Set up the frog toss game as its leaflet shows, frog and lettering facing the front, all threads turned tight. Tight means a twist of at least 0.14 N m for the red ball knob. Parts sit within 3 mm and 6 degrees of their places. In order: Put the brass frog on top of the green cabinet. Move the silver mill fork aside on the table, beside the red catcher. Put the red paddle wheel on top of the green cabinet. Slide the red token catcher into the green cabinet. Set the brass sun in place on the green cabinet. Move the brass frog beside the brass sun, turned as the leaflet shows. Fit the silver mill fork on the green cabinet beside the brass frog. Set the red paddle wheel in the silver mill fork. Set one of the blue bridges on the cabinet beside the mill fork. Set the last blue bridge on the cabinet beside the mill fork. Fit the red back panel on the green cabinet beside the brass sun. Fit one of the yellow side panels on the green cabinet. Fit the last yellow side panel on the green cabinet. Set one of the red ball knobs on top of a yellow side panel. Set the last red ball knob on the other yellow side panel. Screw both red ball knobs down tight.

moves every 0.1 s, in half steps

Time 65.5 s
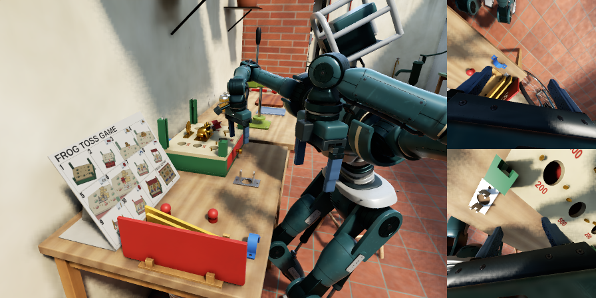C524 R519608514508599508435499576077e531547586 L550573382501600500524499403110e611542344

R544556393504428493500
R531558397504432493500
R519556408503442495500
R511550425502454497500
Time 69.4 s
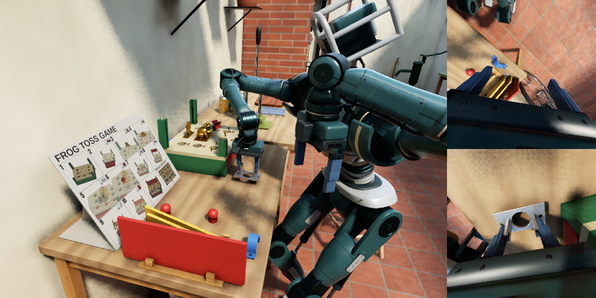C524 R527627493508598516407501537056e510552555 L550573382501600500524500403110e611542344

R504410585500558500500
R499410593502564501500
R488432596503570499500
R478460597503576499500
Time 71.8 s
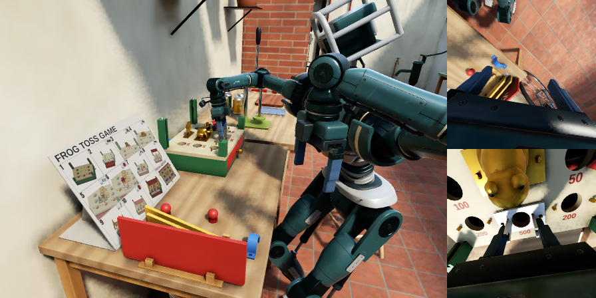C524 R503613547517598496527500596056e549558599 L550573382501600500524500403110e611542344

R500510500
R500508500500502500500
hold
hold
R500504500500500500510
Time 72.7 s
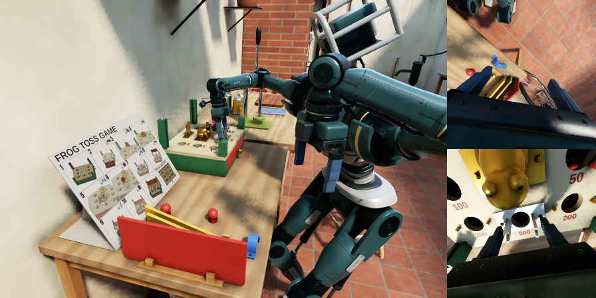C524 R503613547517598495527500596072e549558600 L550573382501600500524500403110e611542344

R498496499
R500478500e504488500
R501456503500498500500
R498428511501492503500
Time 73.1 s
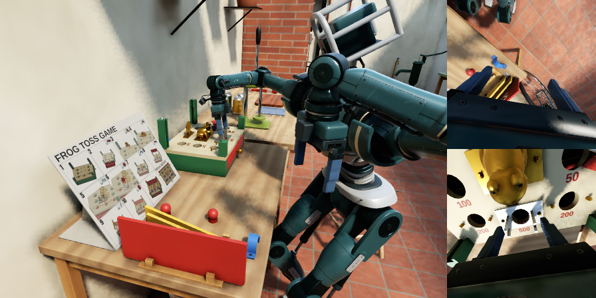C524 R503608547517598495527500596072e549557600 L550573382501600500524500403110e611542344

R494416525501482503500
R489442552501458506500
R482482578502436508484
R478510592500426512500
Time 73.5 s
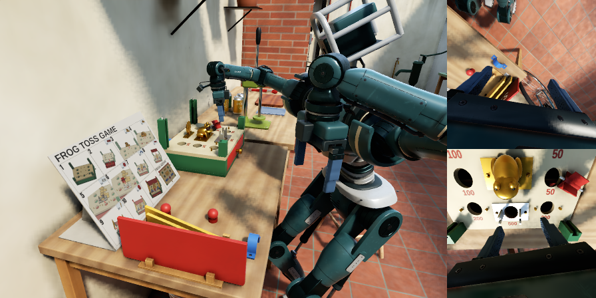C524 R501596557514599499499501600072e552557601 L550573382501600500524500403110e611542344

R476520593500426512500
R477524587498426511500
R477526582496428510500
R481526573495438509500
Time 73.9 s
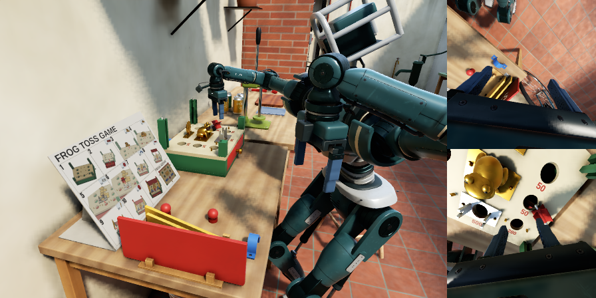C524 R496601575506600502449501586056e560562604 L550573382501600500524500403110e611542344

R485524559496450507500
R491522541499462506500
R492520528500474504500
R496512514499488502500
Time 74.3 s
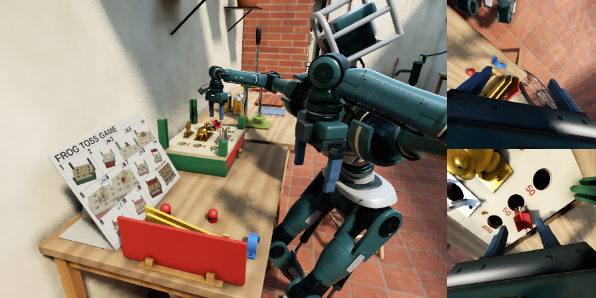C524 R494605585501600500428501569056e565564605 L550573382501600500524500403110e611542344

hold
hold
hold
R502516501
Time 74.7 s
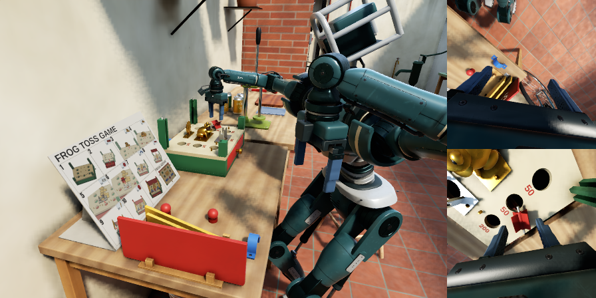C524 R494606586501600500426501567056e565564605 L550573382501600500524500403110e611542344

R503532499
R503536499
R503528499
hold
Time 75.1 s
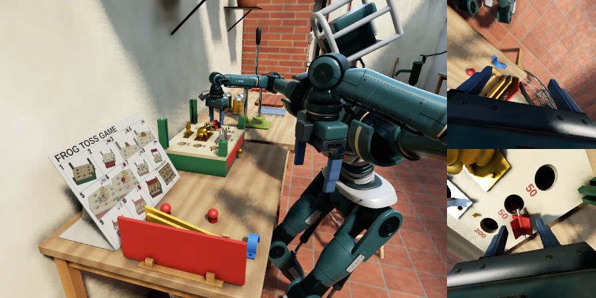C524 R495613586501600500426501567056e566565606 L550573382501600500524500403110e611542344

R500506500
hold
R500500500500500500496
hold
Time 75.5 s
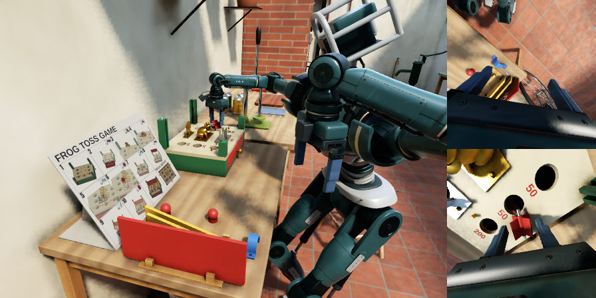C524 R495613586501600500426501567052e566565606 L550573382501600500524500403110e611542344

R500500500500500500496
R500500500500500500496
R500500500500500500496
R500500500500500500496
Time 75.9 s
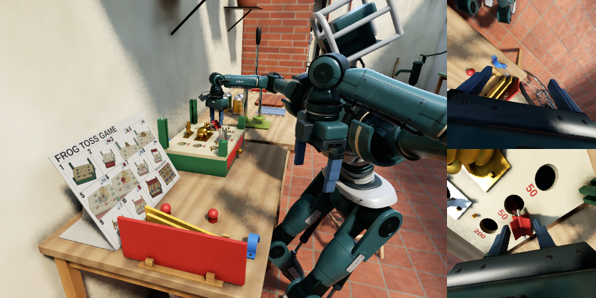C524 R495613586501600500426501567044e566565606 L550573382501600500524500403110e611542344

R500500500500500500496
R500500500500500500496
R500500500500500500496
R500500500500500500496
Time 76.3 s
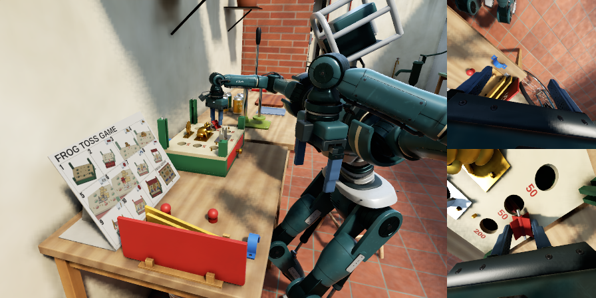C524 R495613586501600500426501567039e566565606 L550573382501600500524500403110e611542344

R500500500500500500496
R500500500500500500496
hold
R500500500500500500496
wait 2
R500484496500498500500
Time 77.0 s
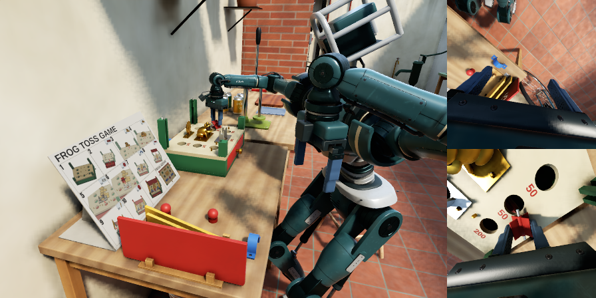C524 R495613586501600500426501567035e566565606 L550573382501600500524500403110e611542344

R504466486500494500500
R510454461502486501500
R515450437500480500500
R521448417500472500500
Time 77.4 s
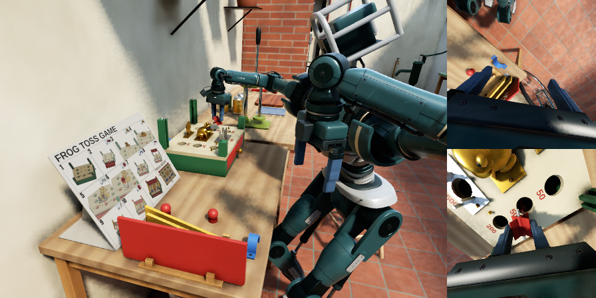C524 R496605578500600500420500560035e565564605 L550573382501600500524500403110e611542344

R523450406500468500500
R524464404501468498500
R522478408499470497500
R519492420498472499500
